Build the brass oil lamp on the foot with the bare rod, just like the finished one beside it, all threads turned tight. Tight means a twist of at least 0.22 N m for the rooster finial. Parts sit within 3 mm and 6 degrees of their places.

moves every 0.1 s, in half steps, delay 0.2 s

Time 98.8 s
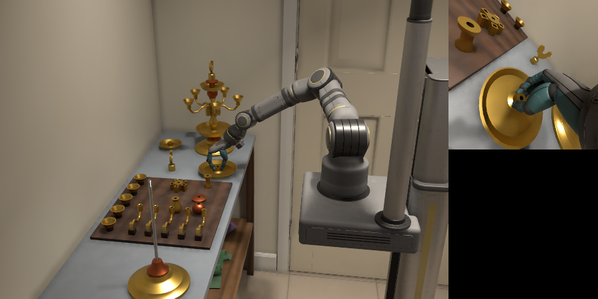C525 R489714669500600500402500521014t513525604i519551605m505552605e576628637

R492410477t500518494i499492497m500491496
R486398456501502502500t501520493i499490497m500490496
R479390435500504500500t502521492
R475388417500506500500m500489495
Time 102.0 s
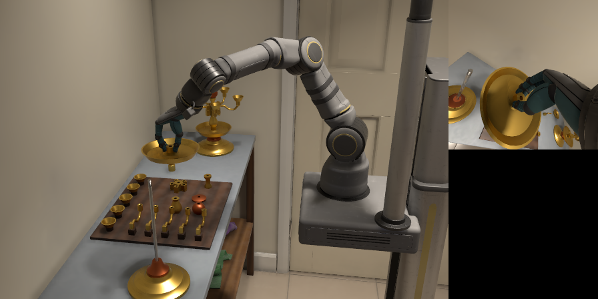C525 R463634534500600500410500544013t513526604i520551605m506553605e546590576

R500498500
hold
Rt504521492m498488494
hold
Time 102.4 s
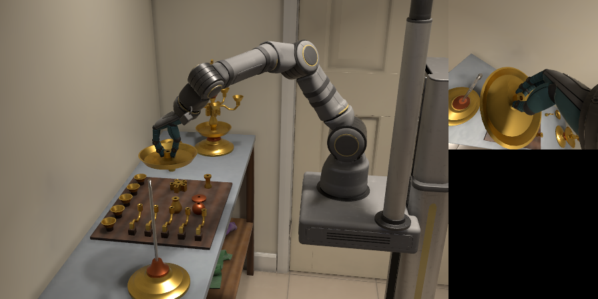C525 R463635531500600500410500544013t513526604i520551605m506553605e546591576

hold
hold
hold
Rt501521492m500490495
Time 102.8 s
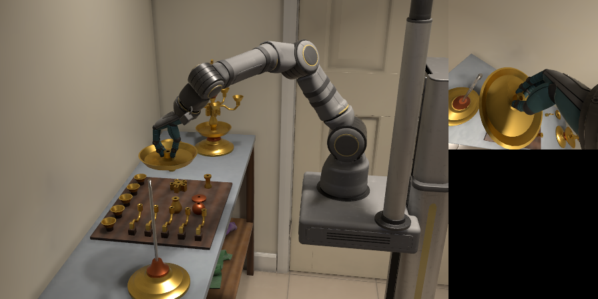C525 R463635531500600500410500544013t515526604i520551605m504551605e546591576

R502496504
R502496505
hold
hold
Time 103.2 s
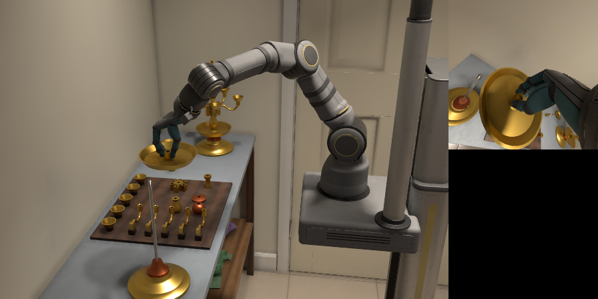C525 R463635532500600500410500544013t515526604i520551605m504552605e546591576

Rt500520492
hold
hold
R492498486
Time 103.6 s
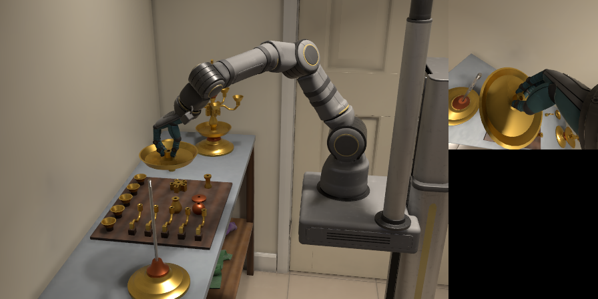C525 R463634532500600500410500544013t514526604i520551605m504552605e546590576

R484500470e467524484
R474502448
R468504433
R464504426501500502500
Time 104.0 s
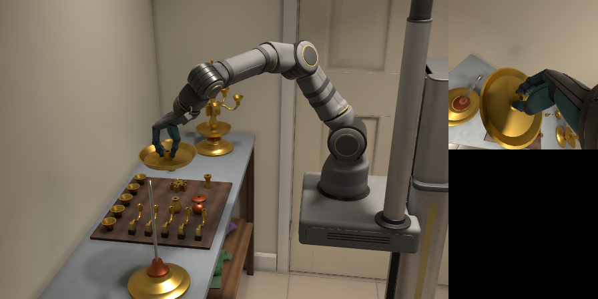C525 R462635529500600500410500544013t514526604i520551605m504552605e542593574

R463504424
R468504435
R475504450
R486502469
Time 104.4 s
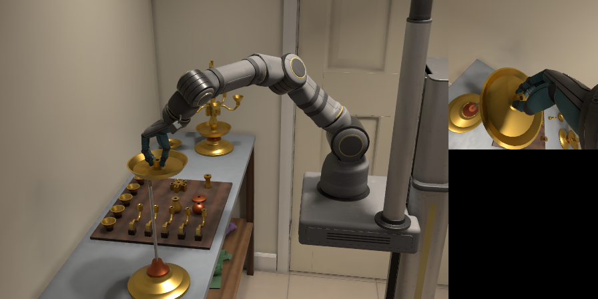C525 R456636518500600500410500544013t513526604i520551605m504552605e535601563

hold
Rt500520492
R500496500
hold
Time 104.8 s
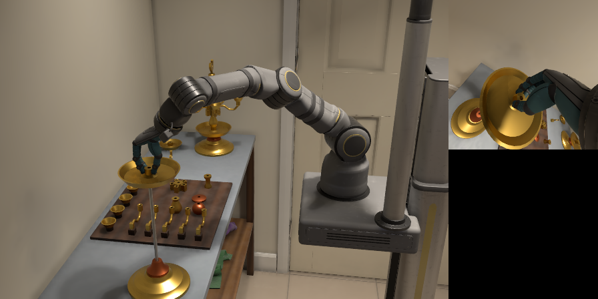C525 R453636513499600500410499544013t513526604i520551605m504552605e533605559

hold
hold
hold
R501498502
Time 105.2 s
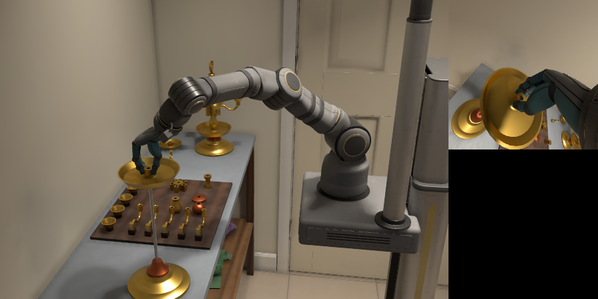C525 R453636512499600500410499544013t512526604i520551605m504552605e533605558

R501500502501500502500
R501502502
R499502503
R499504503
R499506503
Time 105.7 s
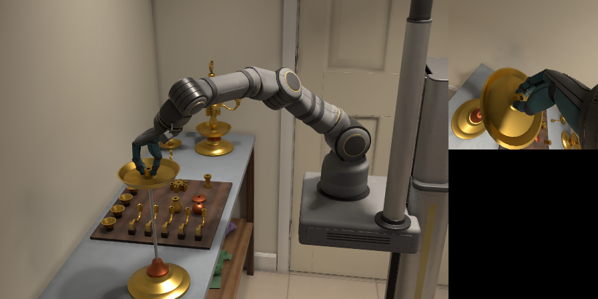C525 R453637512499600501410499544013t512526604i520551605m504552605e533604559

R501510502
R501510502
R501512502
R501512502
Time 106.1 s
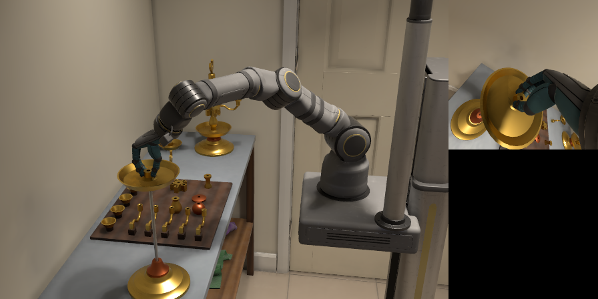C525 R453638512498600501410498544013t512526604i520551605m504552605e533605559

R501512502
R501512502
R501512502
R501512502
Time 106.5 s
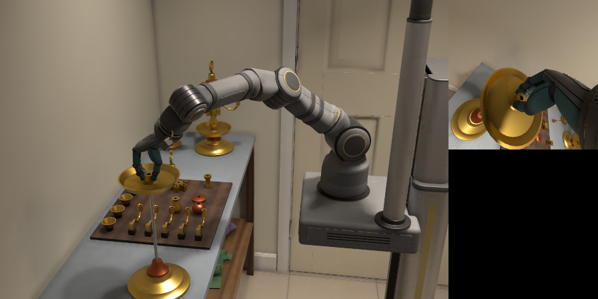C525 R453641512499600501410498544013t512526604i520551605m504552605e533605559

R502512504
R502510504
hold
R501502502
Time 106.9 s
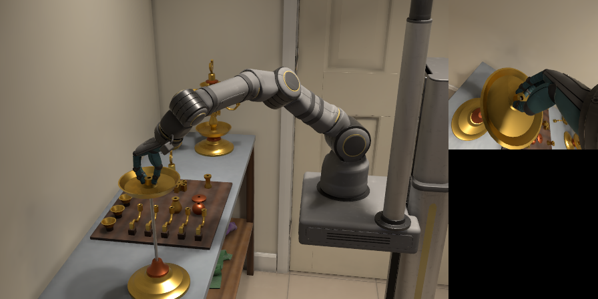C525 R453643512498600501410498544013t512526604i520551605m504552605e532605560

hold
hold
hold
R500504504487500506500t501518494
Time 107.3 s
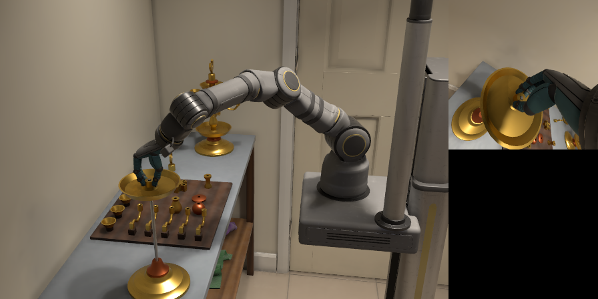C525 R453644512498600501410498544013t512526604i520551605m504552605e532605560

R501514508475500513500t501517495i498491497m501490496e511474554
R502522510463500519500t501515495i498492497m501491496e522462573
R505526511455500522500t501515495i499493497
R505530511453500522500m499493497
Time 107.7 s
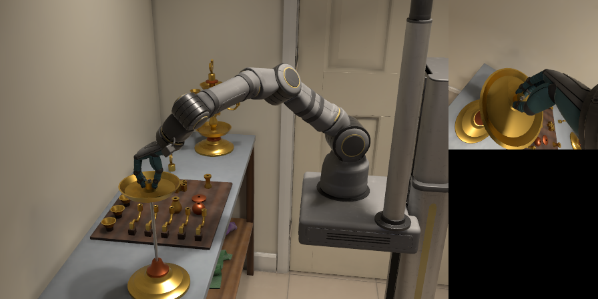C525 R453646512493599491410498544013t512525604i520550605m506552605e534602566

R505538511453498521500t501515496i499495498
R506554508462498517500t502514496
R506576508471498513500
R502600505m500494498e489510509
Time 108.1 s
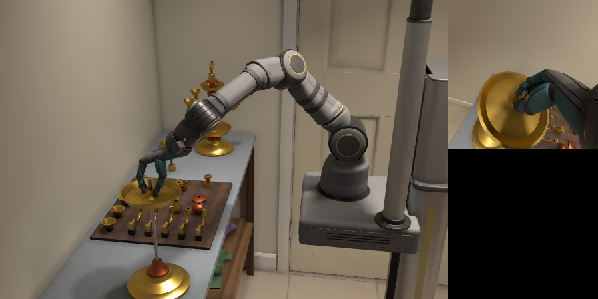C525 R453652513482593468410498544014t512525604i520550605m505552605e539596576

R502620504e471526498
R502634504e458538490
R502640504e454546486
R502638504
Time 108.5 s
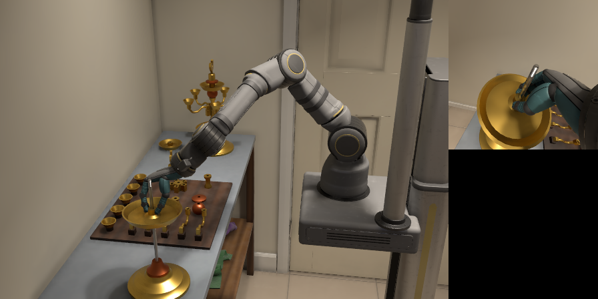C525 R453668513479590461410498544014t512525604i520550605m505552605e536598576

R502630504
R501608502
R501584502
R501550502
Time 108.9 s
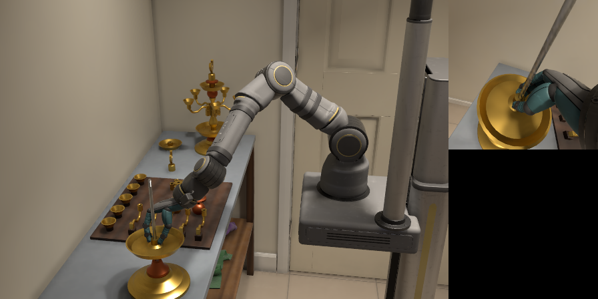C525 R453689513479590461410498544014t513525604i520551605m505552605e529606574

R501528502t501510497i499495498m500495498
Rt500503499i500498499m500498499
Rt500499500i500501500m500501500
R501502502t500499500i500502500
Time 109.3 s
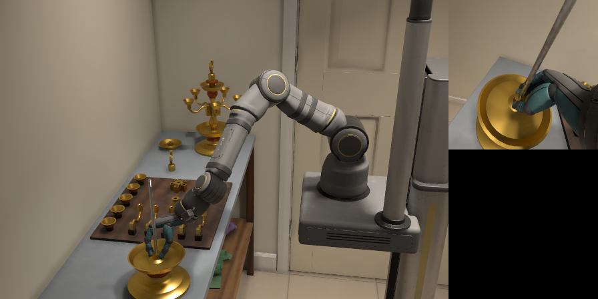C525 R453695513479590461410498544015t512524604i520551605m506552605e527609572

Rt500499500i500502500m500502501
Rt500498500i500502500m500503501
Rt500495500i500506500m500507501
Rt500495500i500507500m500508500
Rt500497500m499507500
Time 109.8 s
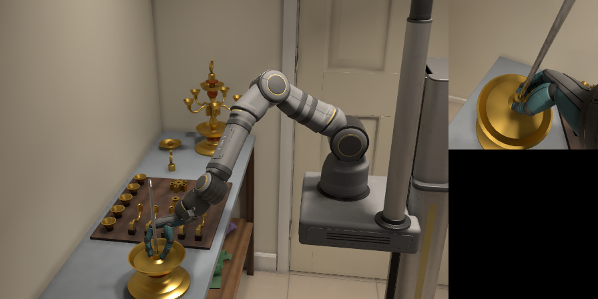C525 R454696513479590461410498544022t512521605i520555605m506556605e527609572

Rm499503500
Rm500499500
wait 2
R508488518
R515476533502500499500
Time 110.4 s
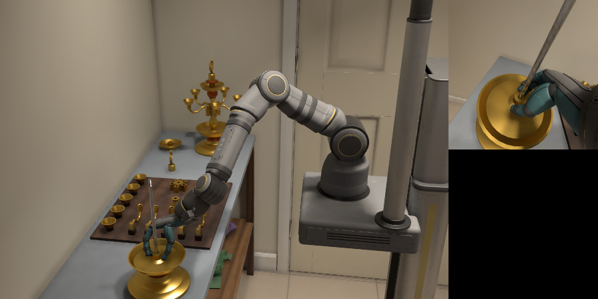C525 R453696513479590461410498544030t512518605i520560605m505561605e527609572

R521458546509502496500
R522446549519500489500
R520436548530500484500
R517432552539498480500t500497500i500503500m500503500
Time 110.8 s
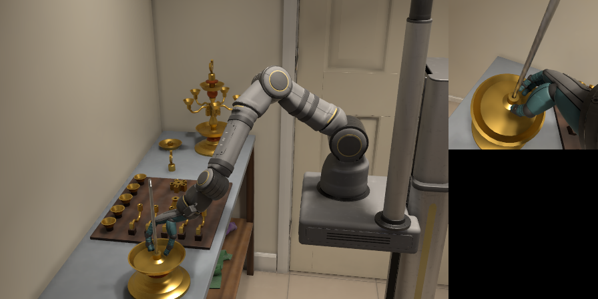C525 R455693516479590462410498544030t512518605i520560605m506560605e529606574

R504438566539492480500t500492500i500509500m500509500
R491448586536482483500t500490500i500511500m500511500e523480536
R473468611525470488500
R465486630516462493500
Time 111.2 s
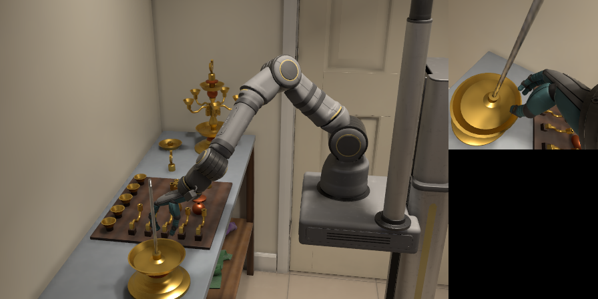C525 R458682526489598481409498542040t512513605i520566605m506566605e536599577

R467502645511458495500
R480510650507456497500
R498518650508454499500e535502592
R513524650508454499500e540510598
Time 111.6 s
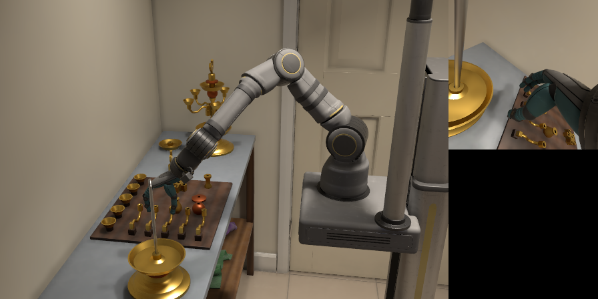C525 R453680546496599490403499524051t512508605i520572605m506572605e539598589

R519526649509454500500e541522609
R518526650509454500500e543542619
R511522651509454500500e543566630
R504520650509454500500e542592632
